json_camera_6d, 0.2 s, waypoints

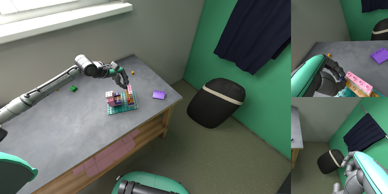R 357 -24 191, 5 61 79, 21 -78 59, 28, tips 16 17 107, 16 76 108, 7 43 74, -10 40 66, -22 40 59. L -109 -63 587, 29 65 70, -30 76 -58, 7, tips 15 -34 124, 24 -56 126, 6 -56 125, -11 -43 56, -22 -42 51. Base. Head 12 40. Camera 507, -5 -61 -79
{"right": {"position": [0.357, -0.024, 0.191], "rotation": [-0.978, -0.137, 0.161, 0.206, -0.783, 0.587], "gripper": 0.028, "thumb": [0.016, 0.017, 0.107], "index": [0.016, 0.076, 0.108], "middle": [0.007, 0.043, 0.074], "ring": [-0.010, 0.040, 0.066], "little": [-0.022, 0.040, 0.059]}, "left": {"position": [-0.109, -0.063, 0.587], "rotation": [0.909, 0.044, -0.413, -0.300, 0.758, -0.579], "gripper": 0.007, "thumb": [0.015, -0.034, 0.124], "index": [0.024, -0.056, 0.126], "middle": [0.006, -0.056, 0.125], "ring": [-0.011, -0.043, 0.056], "little": [-0.022, -0.042, 0.051]}, "base": [0.000, 0.000, 0.000], "head": [0.210, 0.697]}

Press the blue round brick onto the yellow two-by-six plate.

{"right": {"position": [0.357, -0.024, 0.191], "rotation": [-0.978, -0.137, 0.160, 0.206, -0.783, 0.587], "gripper": 0.028, "thumb": [0.015, 0.017, 0.107], "index": [0.016, 0.076, 0.108], "middle": [0.007, 0.043, 0.074], "ring": [-0.010, 0.040, 0.066], "little": [-0.022, 0.040, 0.059]}, "left": {"position": [-0.108, -0.061, 0.590], "rotation": [0.912, 0.053, -0.406, -0.300, 0.761, -0.575], "gripper": 0.000, "thumb": [0.016, -0.048, 0.119], "index": [0.022, -0.047, 0.122], "middle": [0.006, -0.052, 0.123], "ring": [-0.011, -0.044, 0.056], "little": [-0.021, -0.041, 0.052]}, "base": [0.000, 0.000, 0.000], "head": [0.210, 0.697]}
